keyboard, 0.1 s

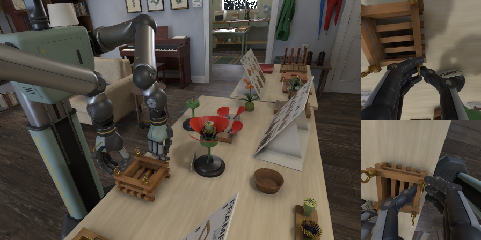R -266 489 582, 0 100 0, -99 0 14, 16, tips 0 -17 145, 23 16 147, 0 16 146, -23 15 147. L -102 497 644, -1 100 0, 56 0 83, 0, tips 0 5 143, 23 -3 145, 0 -9 147, -23 -3 145. Base. Camera 607, -3 48 88, 100 7 0

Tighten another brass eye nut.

R> f1 x7 thumb 0 2 0 index 0 -3 0 middle 0 -2 0 ring 0 -2 0 L> s1 e12
